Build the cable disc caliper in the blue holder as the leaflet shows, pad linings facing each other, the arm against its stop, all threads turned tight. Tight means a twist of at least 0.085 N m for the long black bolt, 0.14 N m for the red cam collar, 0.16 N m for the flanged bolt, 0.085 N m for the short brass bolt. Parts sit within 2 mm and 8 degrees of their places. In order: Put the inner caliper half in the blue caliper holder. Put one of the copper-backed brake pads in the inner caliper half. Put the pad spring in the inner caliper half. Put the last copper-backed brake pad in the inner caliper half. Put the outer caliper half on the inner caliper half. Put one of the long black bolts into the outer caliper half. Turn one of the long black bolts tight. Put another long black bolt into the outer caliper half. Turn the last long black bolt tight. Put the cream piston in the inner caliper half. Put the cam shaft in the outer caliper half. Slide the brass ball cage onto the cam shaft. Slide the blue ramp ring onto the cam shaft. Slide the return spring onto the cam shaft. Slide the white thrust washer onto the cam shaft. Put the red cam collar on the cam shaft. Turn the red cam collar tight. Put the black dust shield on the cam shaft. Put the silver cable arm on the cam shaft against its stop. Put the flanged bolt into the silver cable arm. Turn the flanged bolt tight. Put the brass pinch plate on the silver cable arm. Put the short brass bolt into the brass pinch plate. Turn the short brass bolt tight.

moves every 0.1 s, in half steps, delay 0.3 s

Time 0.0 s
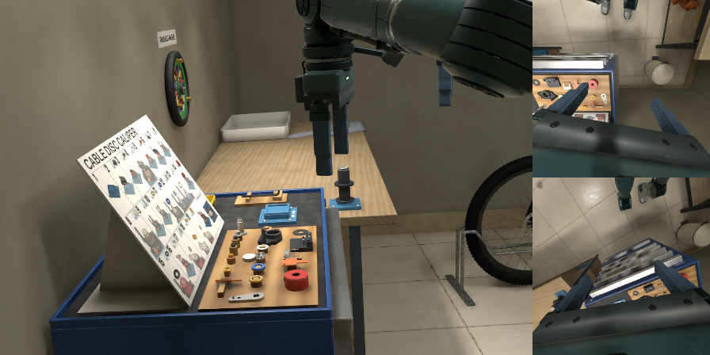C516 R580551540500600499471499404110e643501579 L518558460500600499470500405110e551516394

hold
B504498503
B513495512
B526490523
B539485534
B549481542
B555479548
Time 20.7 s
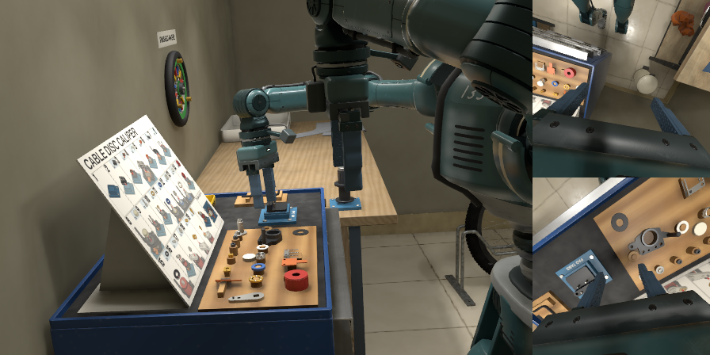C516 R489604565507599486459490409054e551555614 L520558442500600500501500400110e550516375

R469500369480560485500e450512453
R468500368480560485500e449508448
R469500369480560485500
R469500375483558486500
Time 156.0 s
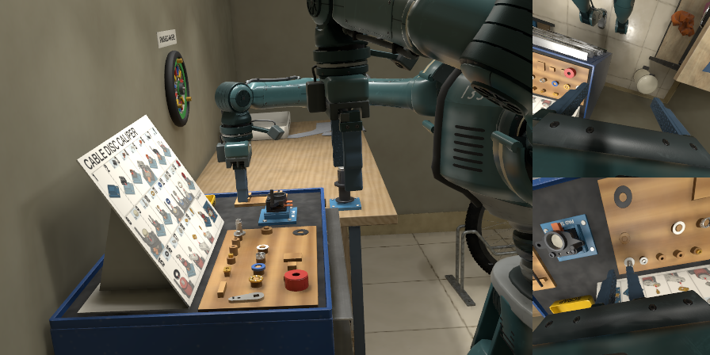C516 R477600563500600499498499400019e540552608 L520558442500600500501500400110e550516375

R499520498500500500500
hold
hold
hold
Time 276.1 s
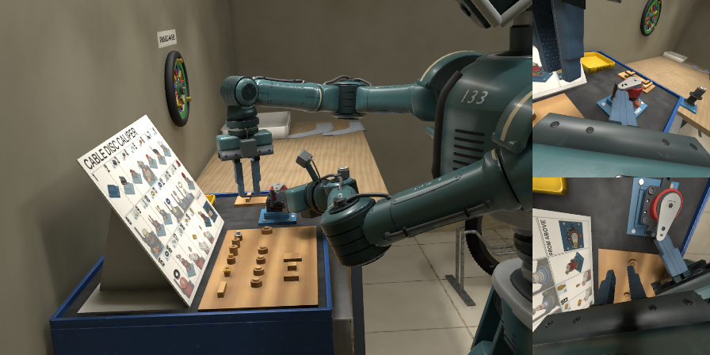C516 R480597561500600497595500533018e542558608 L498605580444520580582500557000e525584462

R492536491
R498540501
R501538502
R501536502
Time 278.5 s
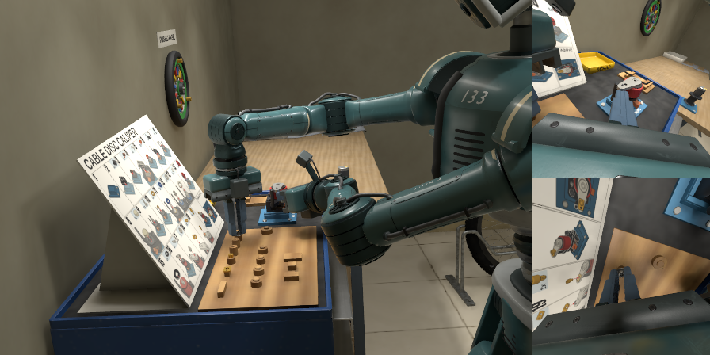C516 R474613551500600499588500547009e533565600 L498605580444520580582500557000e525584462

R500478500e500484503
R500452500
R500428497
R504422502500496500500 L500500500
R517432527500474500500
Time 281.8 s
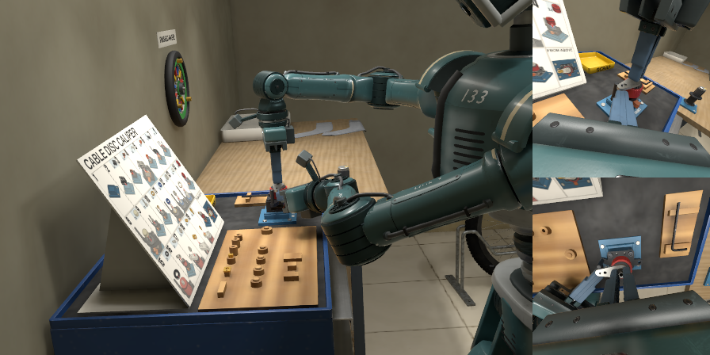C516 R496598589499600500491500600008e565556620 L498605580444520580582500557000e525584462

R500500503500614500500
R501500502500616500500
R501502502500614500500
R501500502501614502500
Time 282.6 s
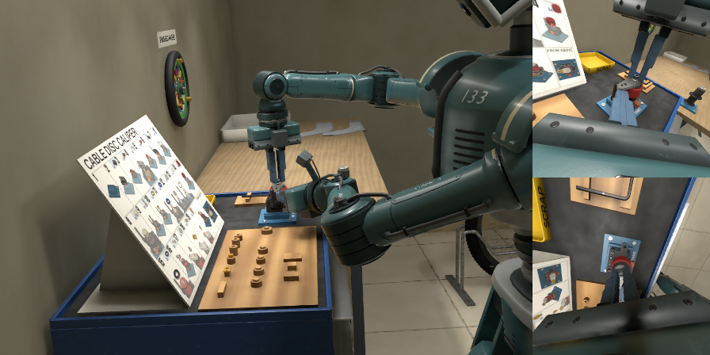C516 R496598589500600500596501527008e565555620 L498605580444520580582500557000e525584462

R502500499500616500500
R502500499500616500500
R502500499500614500500e501494502
R502500499500612500500
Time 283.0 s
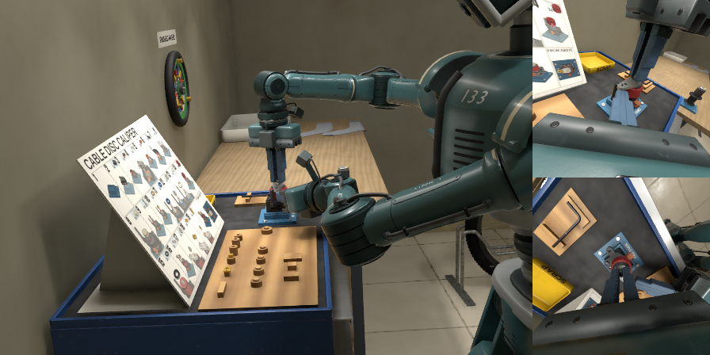C516 R497598589499600499584500446008e565555621 L498605580444520580582500557000e525584462

R502500499500614500500
R502502499500616500500
R502502499500614500500
R499500498499614498500
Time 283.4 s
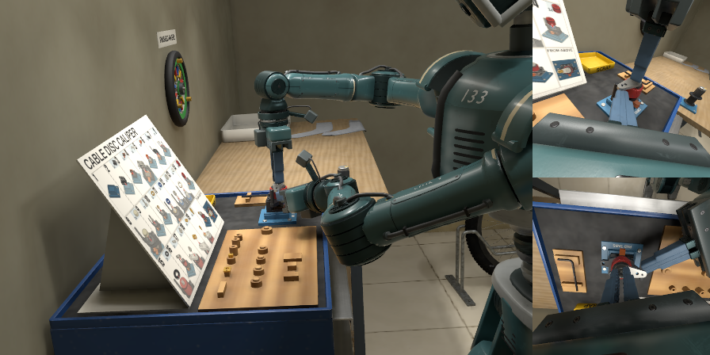C516 R497598589499600499516499401008e566555621 L498605580444520580582500557000e525584462

R499500498499616498500
R499500498500614500500
R499500498500614500500e498492501
R499500498500614500500
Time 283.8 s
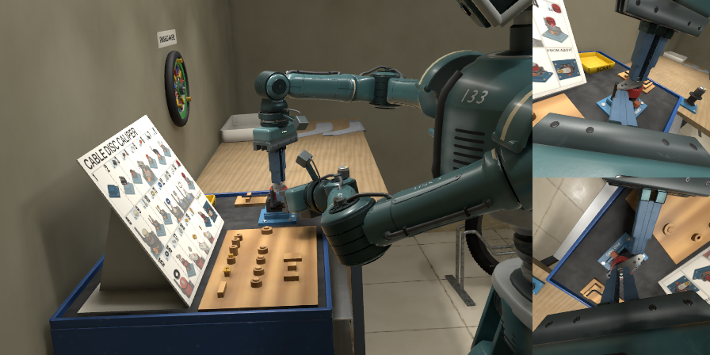C516 R497598589499600499436499423008e565555621 L498605580444520580582500557000e525584462

R500500500500616500500
R500502500500614500500
R500502500500608500500
R500500500500570500500
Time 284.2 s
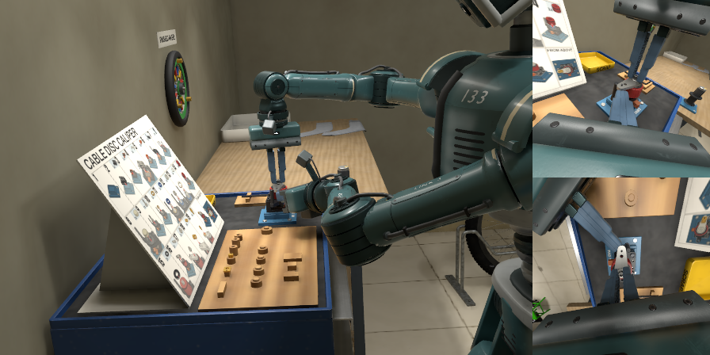C516 R497598588499600500400499497008e565555620 L498605580444520580582500557000e525584462

R500500500500526500500
hold
hold
hold
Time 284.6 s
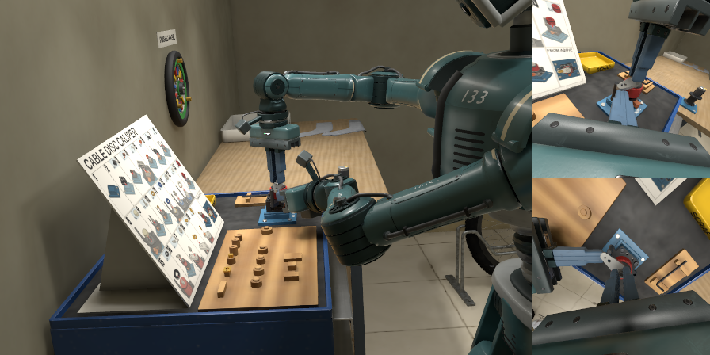C516 R496598589499600500422500563008e565555620 L498605580444520580582500557000e525584462

R500500500500452500510
R500500500500404500508
R500500500500384500500
R501500502500382500500
R501500502500380500500
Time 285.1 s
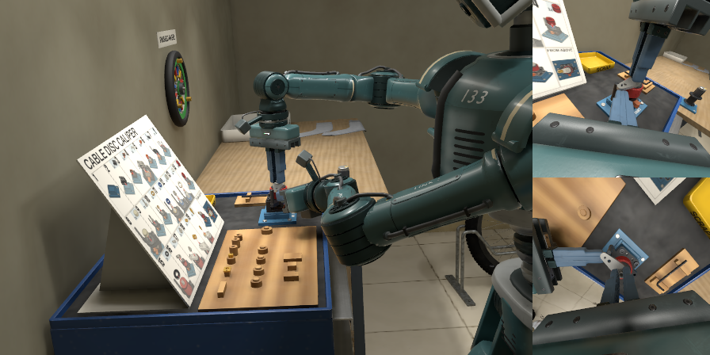C516 R496598589499600500415499553008e565555620 L498605580444520580582500557000e525584462

R501500502500382500500e501494502
R500500500502382499500
R500498500502382499500
R500500500500382500500
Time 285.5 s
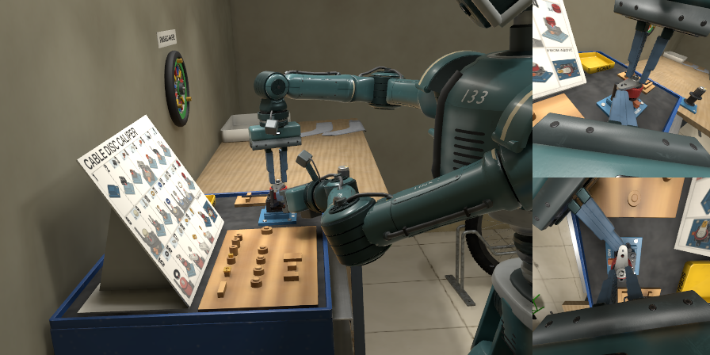C516 R497598589499600499405499470016e565556621 L498605580444520580582500557000e525584462

R501500502500382500500
R501500502500382500500
R498500501500382500500
R498500501500382500500
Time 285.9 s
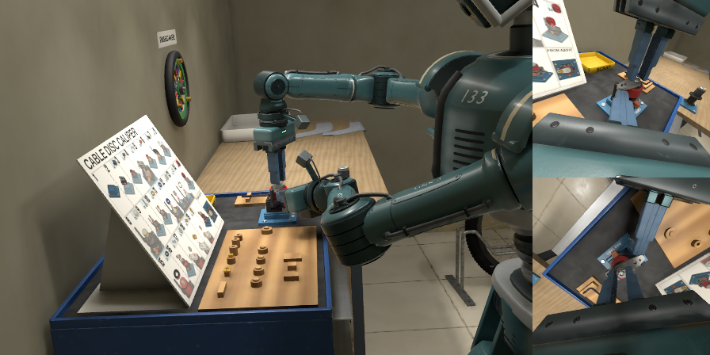C516 R497598589499600500461499408016e565555621 L498605580444520580582500557000e525584462

R498500501502382499500e498494501
R500500500502382499500
R499498498500380500500
R500500500500380500500
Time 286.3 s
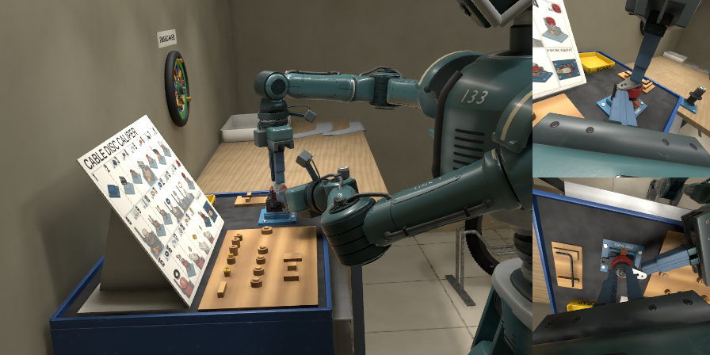C516 R497598589499600499546500411016e565556621 L498605580444520580582500557000e525584462

R498500501500382500500
R498500501500382500500
R499500498500384500500
R499500498500382500500
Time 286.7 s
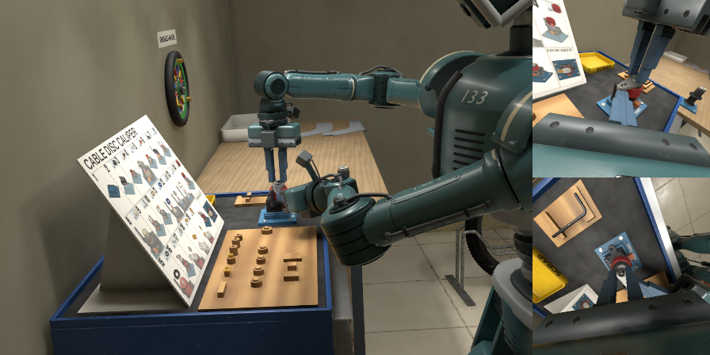C516 R496598589499600500598501478016e565555621 L498605580444520580582500557000e525584462

R499500498500382500500
R500500500500382500500e501494502
R500500500500398500484
R500498500500478500500
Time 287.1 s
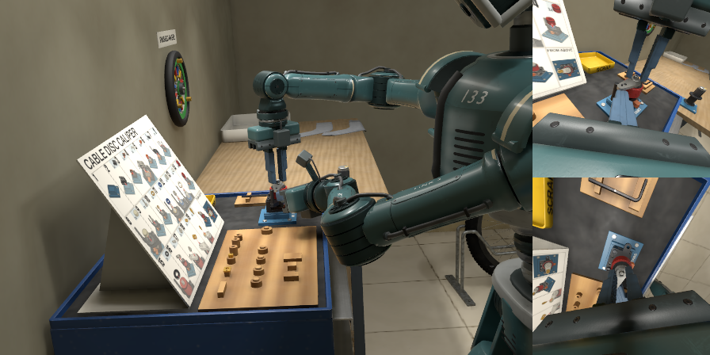C516 R496598589499600499580501560016e565556620 L498605580444520580582500557000e525584462

R500500500500566500500
R501500502500610500500
R501500502500618500500
R500500500500618500500
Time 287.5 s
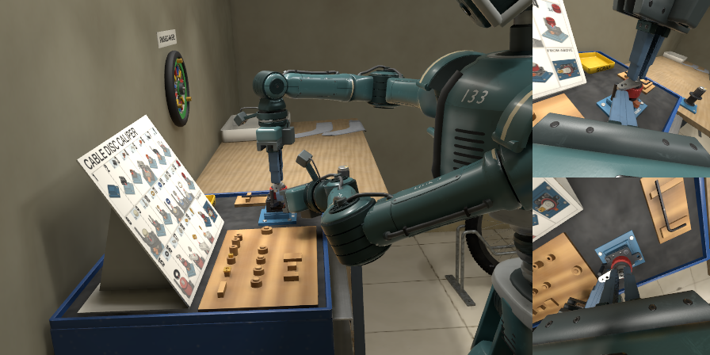C516 R496598589500600499533501594009e565555620 L498605580444520580582500557000e525584462

R500500500500618500500
R500500500500620500500
R500500500500618500500e501494502
R500500500500616500500
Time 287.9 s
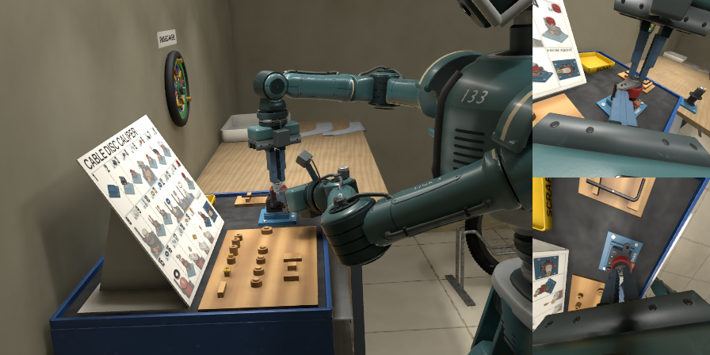C516 R496598589499600499592501539009e565555620 L498605580444520580582500557000e525584462

R500500500500618500500
R502500499500618500500
R502500499500618500500
R500500500500620500500
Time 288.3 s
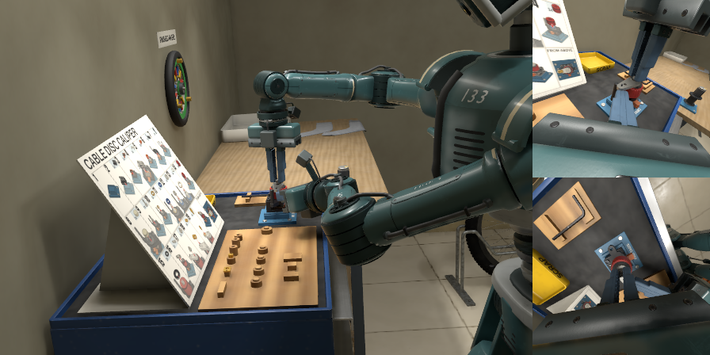C516 R496598589499600499589500455009e565555621 L498605580444520580582500557000e525584462

R500500500500618500500
R500500500500618500500
R499500498500618500500e503494503
R499500498500618500500
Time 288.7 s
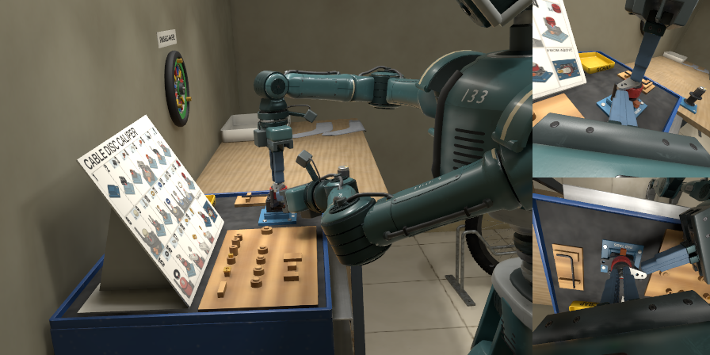C516 R497598589499600500522500403009e565555620 L498605580444520580582500557000e525584462

R499500498500618500500
R500500500500618500500
R500500500501618502500
R500500500501618502500
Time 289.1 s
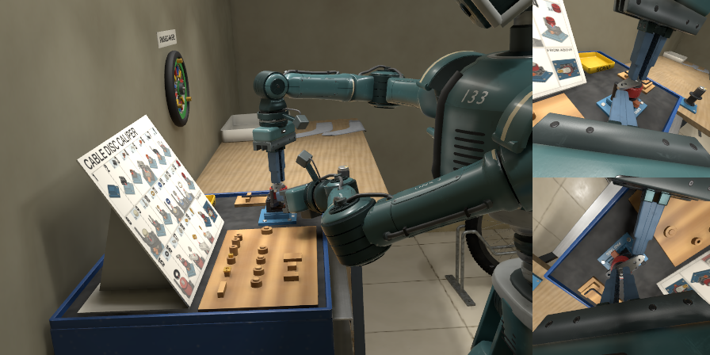C516 R497598589500600500440500420009e565555620 L498605580444520580582500557000e525584462

R500500500500618500500
R497500500500618500500
R498500501500610500500e501496502
R500500500500570500500
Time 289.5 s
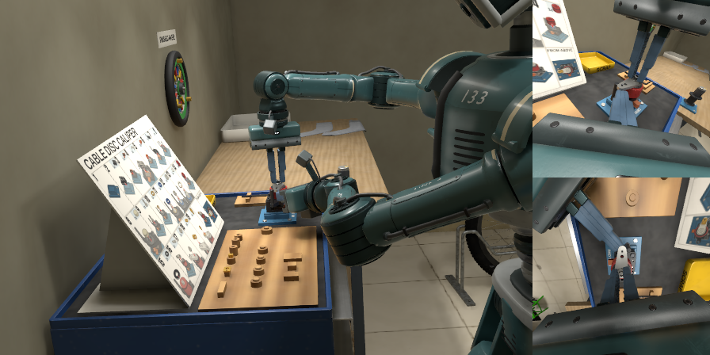C516 R497598589499600500400499495009e565555620 L498605580444520580582500557000e525584462

hold
R500500500500504500500
hold
hold
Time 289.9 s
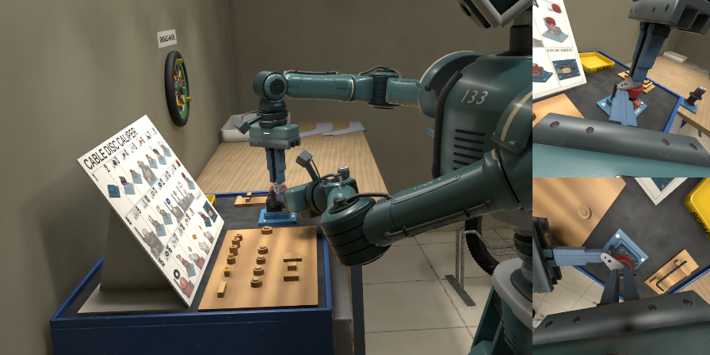C516 R496598589500600499422500563009e565555620 L498605580444520580582500557000e525584462

R500500500500452500510
R500500500500404500507
R502500499500384500500
R502500499500382500500
R501500502500382500500
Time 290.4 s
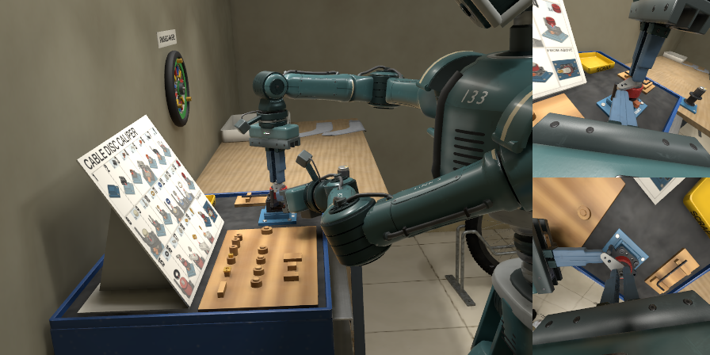C516 R496598589500600499416500554011e565555620 L498605580444520580582500557000e525584462

R501500502500380500500
R501500502500382500500e501494502
R500500500500382500500
R500500500500382500500
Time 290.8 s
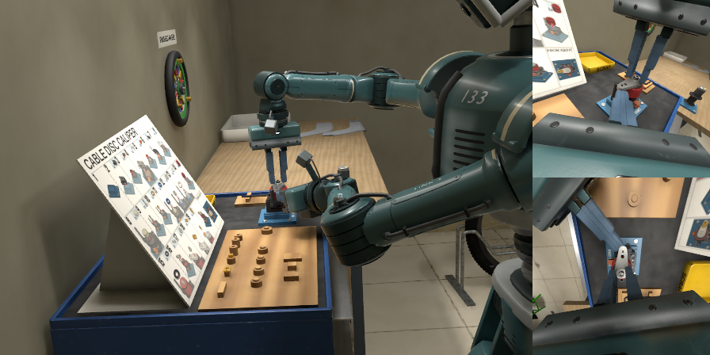C516 R497598589500600500404499471016e565556620 L498605580444520580582500557000e525584462

R500500500500382500500
R500500503500382500500
R500500503500382500500
R498500501500382500500
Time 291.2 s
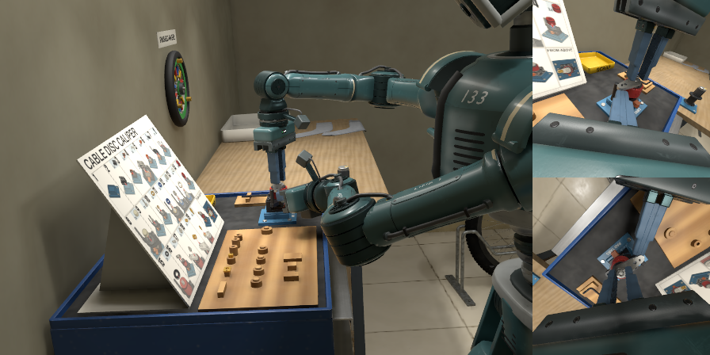C516 R497598589499600500461499408016e565555621 L498605580444520580582500557000e525584462

R500500500502382499500e498492501
R500500500502382499500
R498500501500382500500
R499502498500382500500
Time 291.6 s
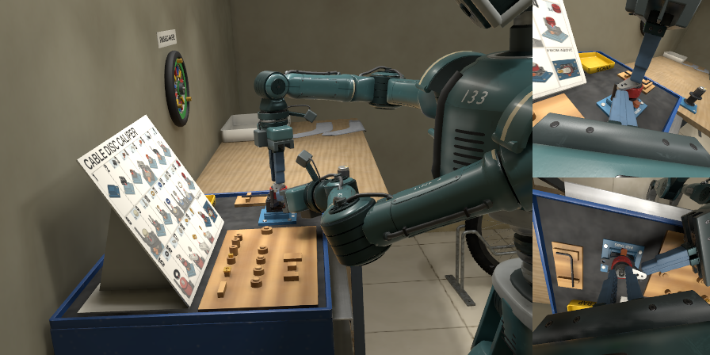C516 R497598589499600499546500411016e565556621 L498605580444520580582500557000e525584462

R499500498500382500500
R499498498500382500500
R498500501500382500500
R500500500500382500500
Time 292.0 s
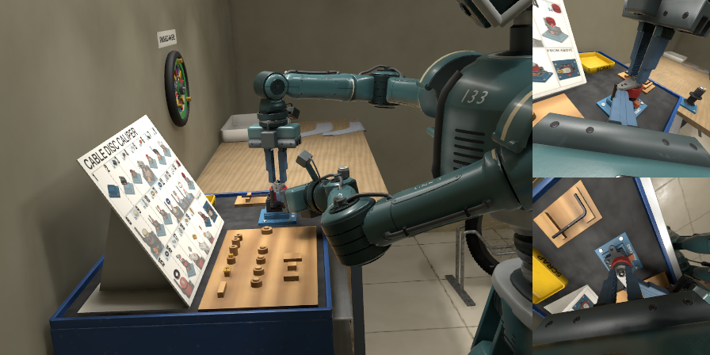C516 R496598589499600500597501478016e565555621 L498605580444520580582500557000e525584462

R500500500500382500500
R499500498500382500500
R499500498500398500484
R500500500500480500500
